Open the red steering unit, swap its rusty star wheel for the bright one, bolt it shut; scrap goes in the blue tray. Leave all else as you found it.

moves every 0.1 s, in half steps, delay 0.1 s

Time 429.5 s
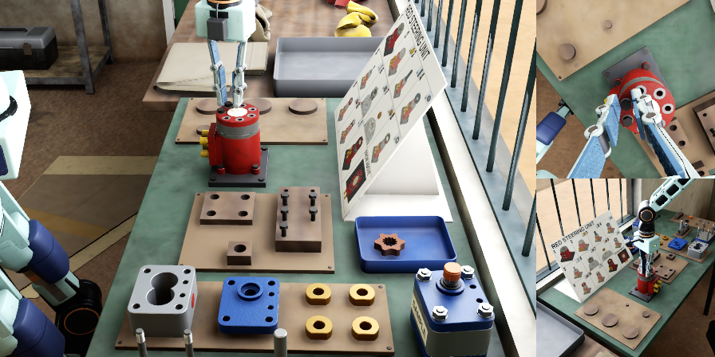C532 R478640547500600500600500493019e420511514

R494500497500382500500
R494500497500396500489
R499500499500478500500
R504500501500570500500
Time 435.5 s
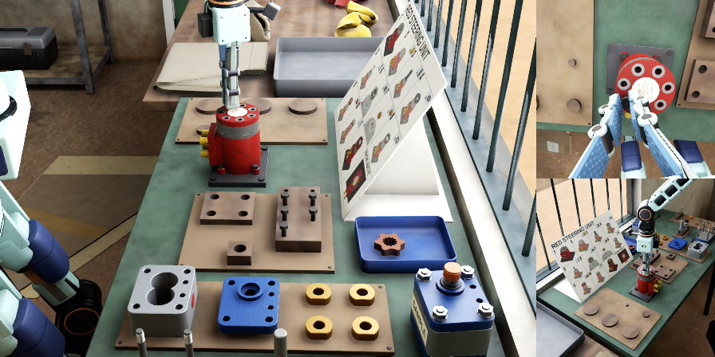C532 R479640545499600500513500401012e417511524

R506500500500516497510
R504500504501454499507
R500500506500406500500
R497500503499386499500
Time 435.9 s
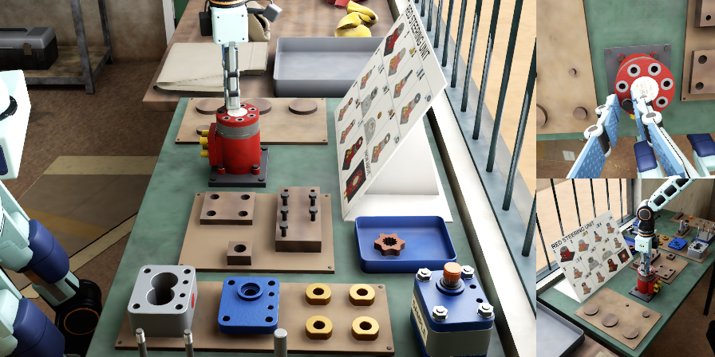C532 R479640546500600500548500412019e418511522

R496500504500382500500
R493500504500382500500
R494500503500384500500
R494500500500382500500
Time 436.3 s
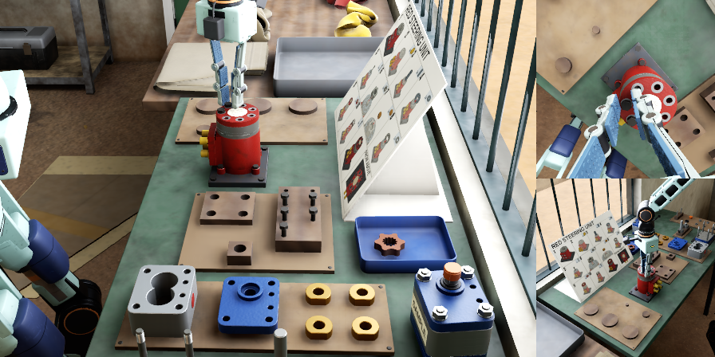C532 R478640547500600500598500481019e419511517

R493500499500382500500
R493500499500380500500
R494498497500398500489
R499500499501480501500
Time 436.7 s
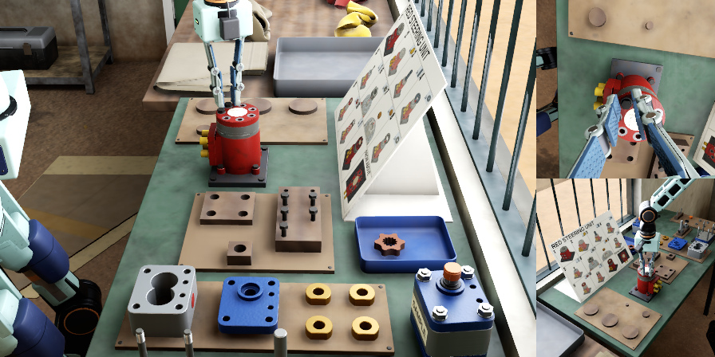C532 R477640547500600499585500552016e421511511

R504500501501568501500
R507502504500612500500
R509502503499620499500
R507500501500620500495
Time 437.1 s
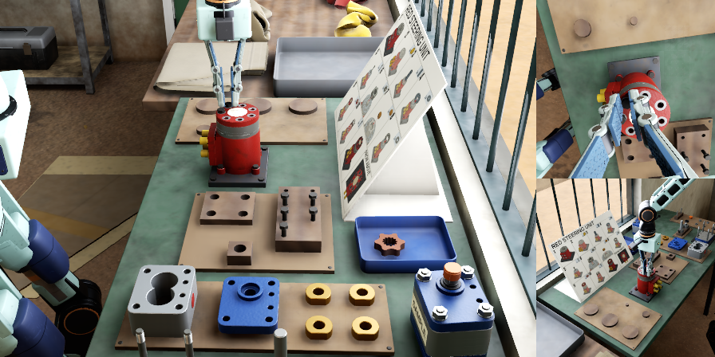C532 R478640547500600500599500489012e420511515

R508500500500622500500
R507500498500620500500
R507500498499618499500
R506500497499618499500
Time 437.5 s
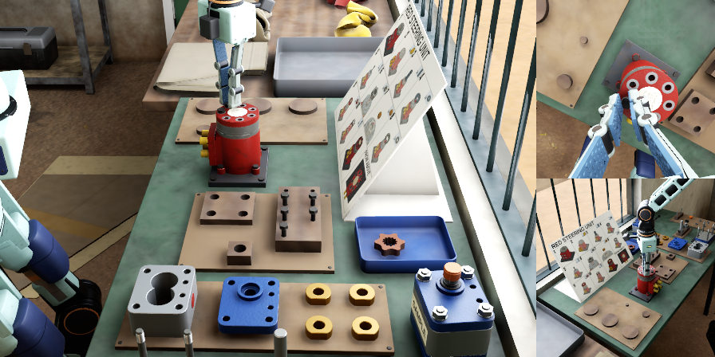C532 R479640546499600500552501415012e418511521

R506500497499610499500
R506500497499568499500
R506500500500524497500
hold
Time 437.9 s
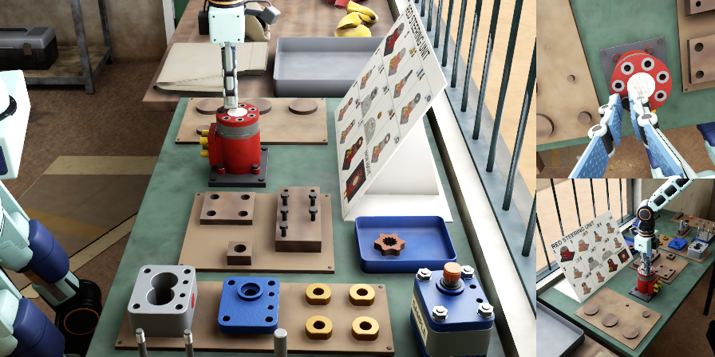C532 R479640545499600500502500400012e417511524

R504500501
R504500501500492500510
R504500504500452500507
R503500506501408499500
